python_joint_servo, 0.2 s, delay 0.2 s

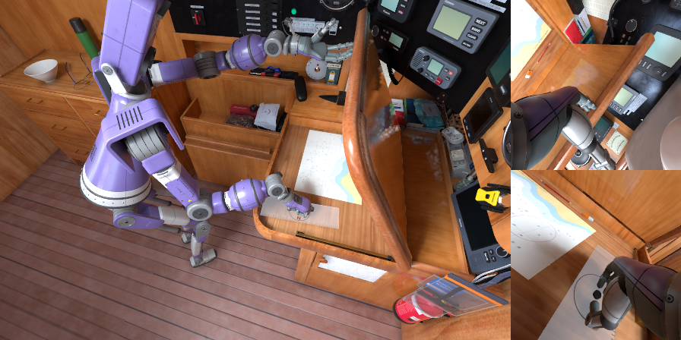R joints 34 13 15 91 -6 -67 28, 497 -404 -2, 0 0 -100, 76 -65 0, 16, tips 17 25 106, 17 68 107, 6 43 74, -10 40 66. L joints 113 -7 -53 46 58 -21 161, 744 -192 595, 42 -70 58, -63 24 74, 96, tips 15 12 123, 21 -101 126, 4 -106 125, -13 -107 121. Torso joints 409. Camera 140 -800 958, 24 57 -78, 88 -46 -6
right.servo_j([0.596, 0.222, 0.265, 1.586, -0.105, -1.167, 0.483])
right.gripper.move(0.016)
right.move_thumb(0.017, 0.025, 0.106)
right.move_index(0.017, 0.068, 0.107)
right.move_middle(0.006, 0.043, 0.074)
right.move_ring(-0.010, 0.040, 0.066)
left.servo_j([1.972, -0.119, -0.921, 0.804, 1.007, -0.374, 2.804])
left.gripper.move(0.096)
left.move_thumb(0.015, 0.012, 0.123)
left.move_index(0.021, -0.101, 0.126)
left.move_middle(0.004, -0.106, 0.125)
left.move_ring(-0.013, -0.107, 0.121)
torso.move(0.409)

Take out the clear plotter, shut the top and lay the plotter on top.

right.servo_j([0.595, 0.220, 0.264, 1.574, -0.106, -1.156, 0.484])
right.move_thumb(0.018, 0.025, 0.106)
right.move_index(0.017, 0.069, 0.109)
right.move_middle(0.006, 0.044, 0.074)
left.servo_j([1.975, -0.128, -0.924, 0.789, 1.039, -0.349, 2.769])
left.move_index(0.022, -0.094, 0.127)
left.move_ring(-0.013, -0.107, 0.122)
